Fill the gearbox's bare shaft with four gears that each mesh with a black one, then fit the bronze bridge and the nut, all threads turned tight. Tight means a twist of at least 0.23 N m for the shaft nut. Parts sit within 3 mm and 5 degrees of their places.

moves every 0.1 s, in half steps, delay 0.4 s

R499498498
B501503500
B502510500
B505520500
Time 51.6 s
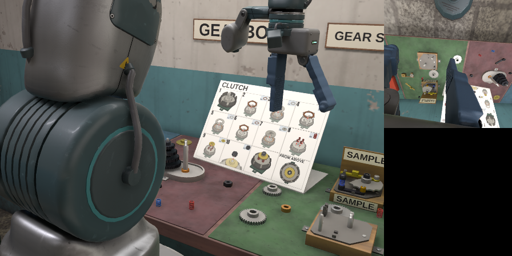C517 R540546430499600500429500570090e491438361

B507530500
B509540500
B511548500
B513556500
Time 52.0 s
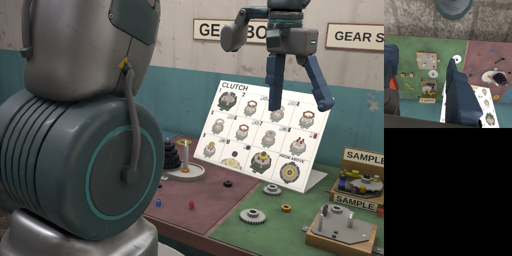C517 R538546432499600500429500570090e489438364

B515561500
B515566500
B516569500
B516571500
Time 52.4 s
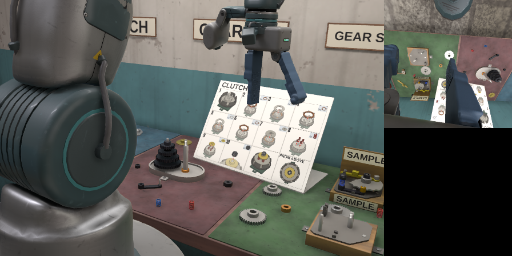C517 R528546449499600500429500570090e479438380

B517570500
B516568500
B515564500
B514559500
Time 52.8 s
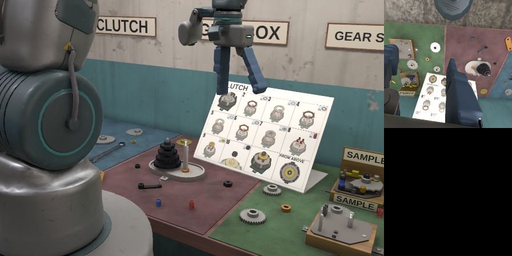C517 R512546474499600500429500570090e464438405

B512553500
B510546500
B508537500
B507527500
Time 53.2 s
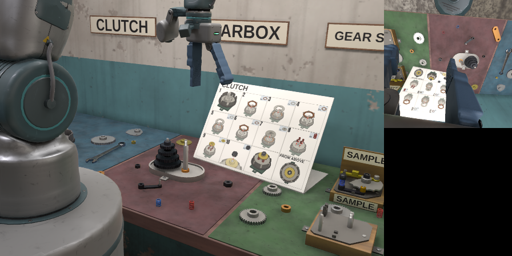C517 R498546497500600499429500570090e449438428

B504517500
hold
hold
hold
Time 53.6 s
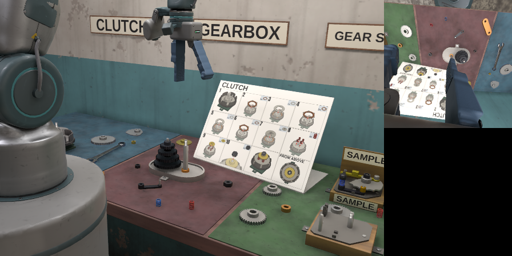C517 R489546511500600499429500570090e441438442

hold
hold
hold
hold
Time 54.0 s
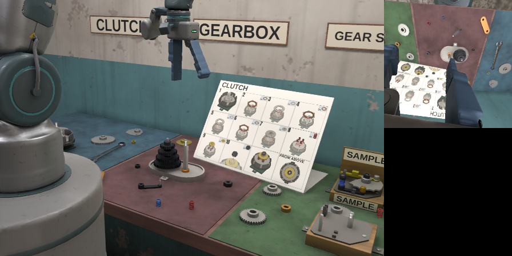C517 R488546512499600500429500571090e439438443

R501498498500500500460
R507500496500498500460
R521504494502496501460
R554518487502488501460
R589536481503480503480
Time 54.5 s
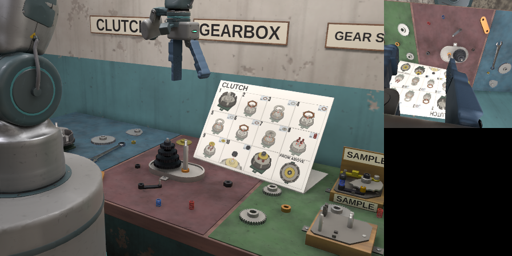C517 R488546512499600499429500570090e440438443

R623558474503474503500
R638574470505472504500
R643582468505470504500
R643584468503470503500
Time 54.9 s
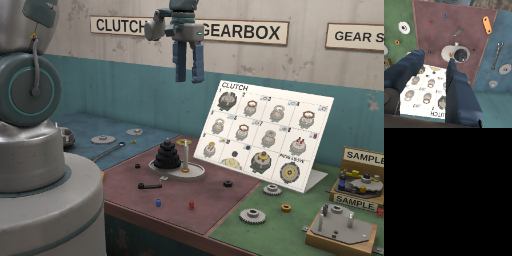C517 R496549511499600500425499566046e446440446

R641586469503470503500
R636586472503470503500
R614586476501476502500
R584586483502482501500
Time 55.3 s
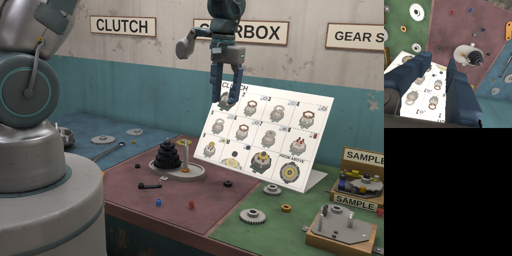C517 R524564506494600503413493549036e468452452

R547586491501490498500
R518584497501496498500
R501584502
R498582501
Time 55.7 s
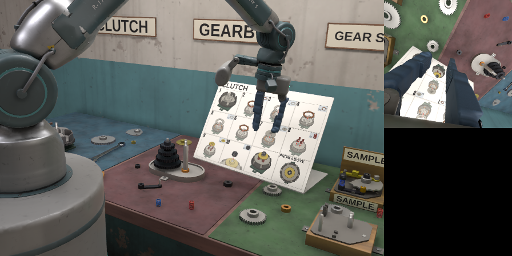C517 R550583500489599503406489532036e488471455

R496574501
R496558499
R496536501
R498516499
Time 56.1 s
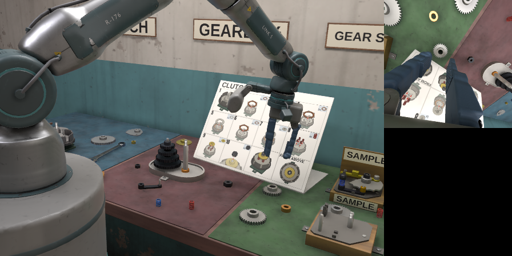C517 R554601500489599503405489529036e495482458

hold
R498498499
hold
hold
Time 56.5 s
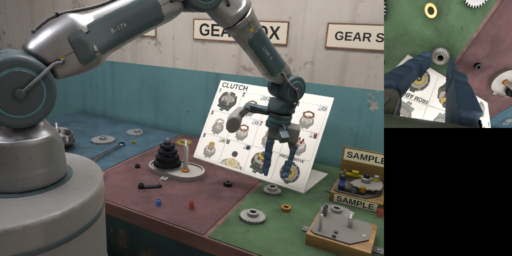C517 R554612500489599503405489529036e497487459

hold
hold
R494494500
hold
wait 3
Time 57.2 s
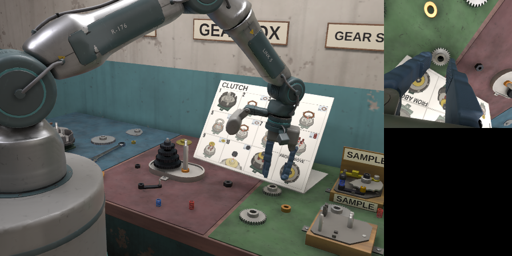C517 R554612500490599503405489529036e497487459

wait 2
R501500504
R502504509
R500514506
R499522504
R498528499
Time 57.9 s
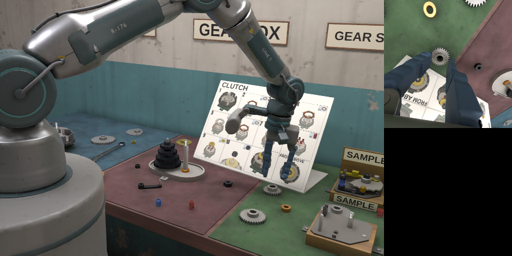C517 R554612500490599503405489529036e497487460

R498530499
R498530499501498498500
R498528501
R498518501
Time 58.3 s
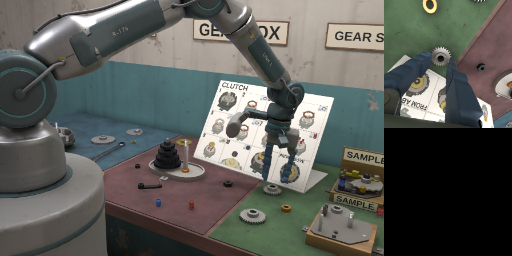C517 R555617501489599503405489529036e498491461

R496508499
hold
R498498499
hold
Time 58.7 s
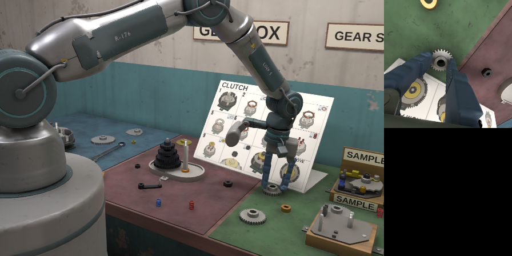C517 R555623501490599503405489528036e500494462

R498498499500500500464
hold
hold
hold
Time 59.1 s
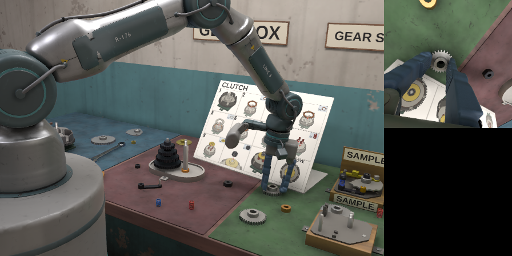C517 R555623501490599503405490528036e500495462

hold
hold
hold
hold
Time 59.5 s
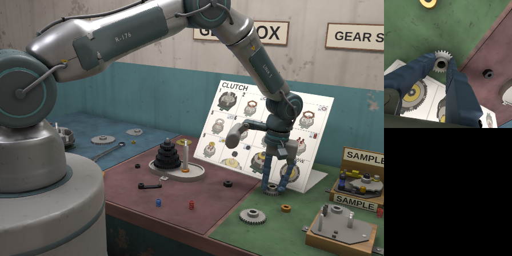C517 R555623501490599503405489528028e500495462

R496490501
R496480501
R498454499
R498430499
R498410499
R498404499
R498400499
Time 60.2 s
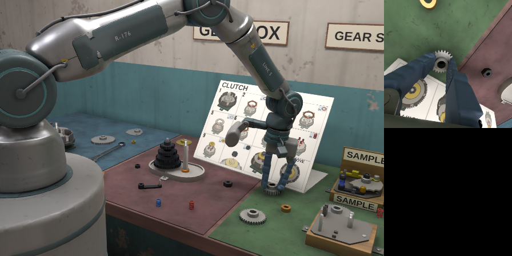C517 R554620501490599503405489528028e499492461

R496402499
R494406500
R487414502500496500500
R464436508500486500500
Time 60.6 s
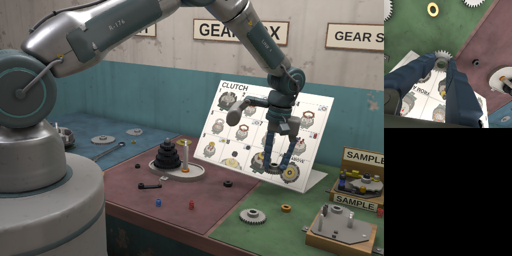C517 R555601501490599504405490528028e494481458

R435460514500472500500
R403482525498456499500
R380492533498444499500
R367496541498440501500
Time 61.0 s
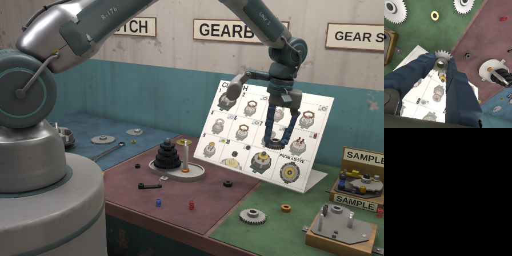C517 R552584501490599503404490524028e488471456

R367496546499438502500
R372496551499436502500
R375498556499436502500
R377502561500438500500
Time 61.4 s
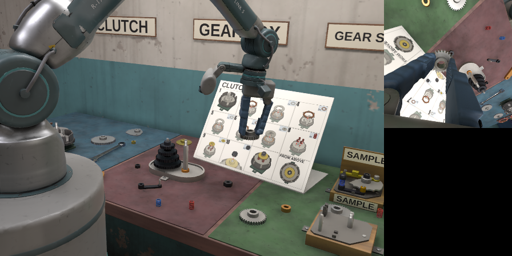C517 R529583508490600499401490488028e476462459

R382508565502438501500
R398520561501444502500
R419532553499454502500
R450530535499472502500
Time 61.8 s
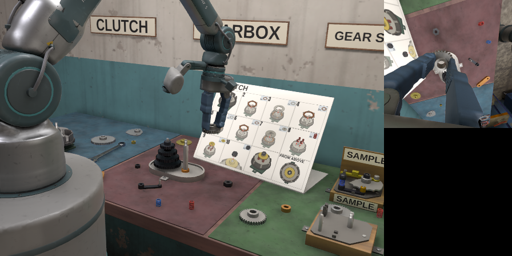C517 R504583519492599494416490446028e462457466

R473518519502486501500
R492504506502494501500
R499500498502498501500
hold
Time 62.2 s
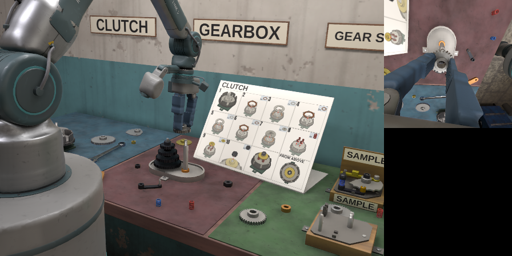C517 R486589530494599491439489422028e455460475

hold
hold
hold
hold
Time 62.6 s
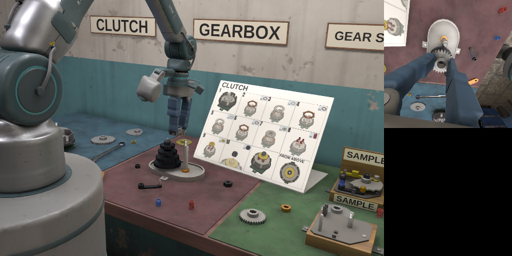C517 R485590531493599492441490420028e455460475

R501496496
hold
R501496496
hold
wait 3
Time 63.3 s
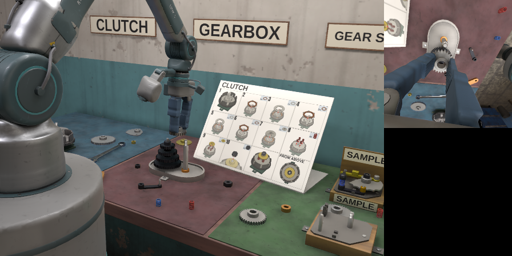C517 R486590531493599492441490420028e455460475

hold
R507496492
R515498486
R528498475
R534502470500502500500
R526508476
R512518487
R502528494
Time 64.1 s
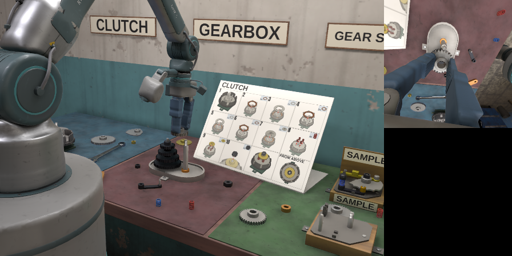C517 R489590529493599492441490420028e457460474

R499536498
R499538498501500498500
R500540500
R499538498
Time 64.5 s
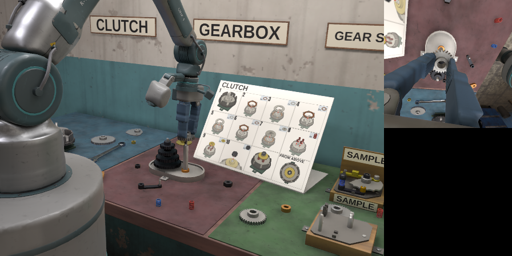C517 R492594526493599492440489421028e460462474

R499540498
R499538498
R501540498
R501538498
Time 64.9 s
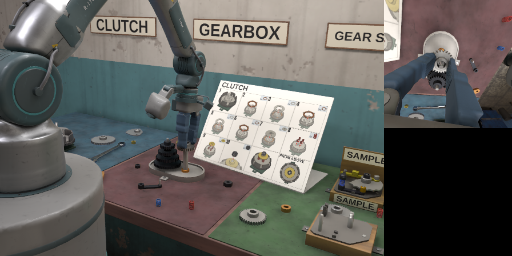C517 R492603526494599492440490421028e462467478

R499538498
R499532498
R499526498
R501514498
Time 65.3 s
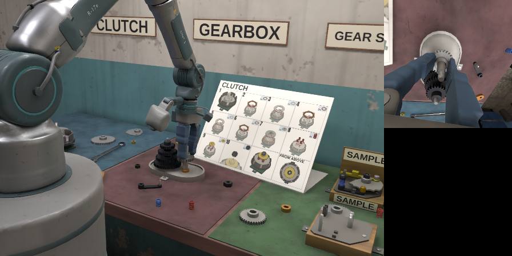C517 R492612526494599492440490421028e464472482

R501506498
hold
hold
R499500498500500500510
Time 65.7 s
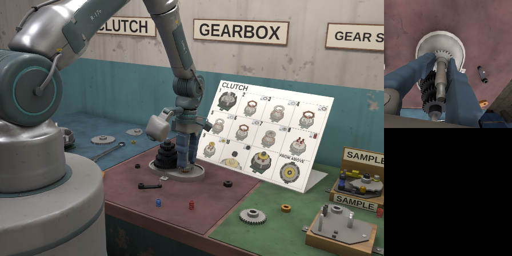C517 R492618526494599492440490421028e466476484

R499500498500500500508
hold
hold
hold
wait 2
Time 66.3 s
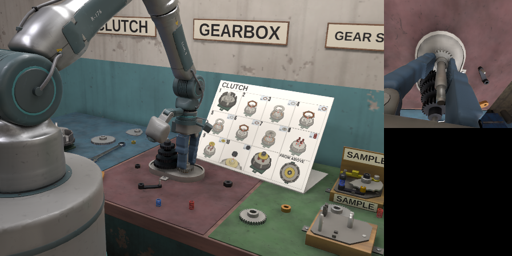C517 R492618526494599492440490421037e466476484

hold
R501492498
R501482498
R499456498
R499430498
R499410498
R499404496
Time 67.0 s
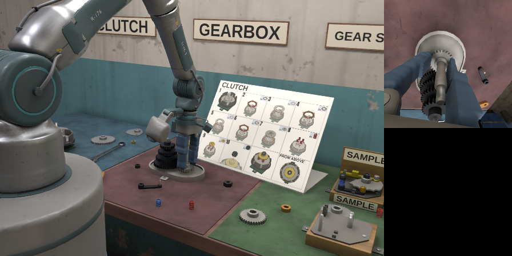C517 R492617526494599492440490421036e466475484

R503412489
R513426479
R531452451499498502500
R551474421499496502500
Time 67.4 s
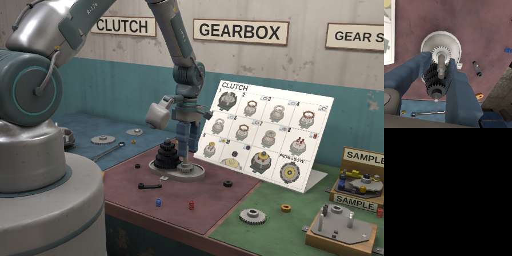C517 R492603526494600492440490421036e461465477

R566492392498496501500
R575496381498496499500
R579498375498496499500
R579500375498494499500
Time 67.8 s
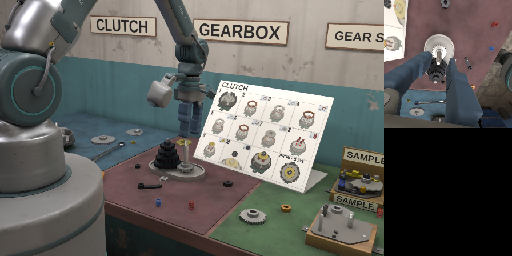C517 R497590519493599492441490420036e461458468

R577510375498494499500
R577522375498494499500
R578544377
R572564384496496499500
